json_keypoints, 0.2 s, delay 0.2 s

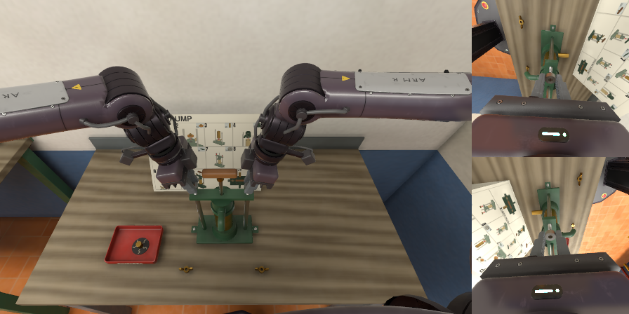R 436 -105 290, 4 25 -97, -98 18 0, 21. L 463 36 290, -5 -26 -97, 98 -18 -1, 21. Base. Head -10 50. Camera 132 -14 777, 63 -12 -77, -18 -98 0
{"right": {"points": [431.3, -135.6, 405.6, 456.8, -108.7, 289.6, 416.1, -101.5, 289.7]}, "left": {"points": [468.9, 66.4, 405.8, 483.2, 32.1, 289.8, 442.5, 39.4, 290.0]}, "base": [0.0, 0.0, 0.000], "head": [-0.183, 0.872]}

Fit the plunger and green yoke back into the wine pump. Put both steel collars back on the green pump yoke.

{"right": {"points": [430.8, -136.2, 389.5, 453.9, -108.8, 273.6, 418.1, -102.4, 273.7]}, "left": {"points": [468.7, 66.9, 389.1, 480.6, 32.9, 273.2, 444.8, 39.3, 273.3]}, "base": [0.0, 0.1, 0.000]}
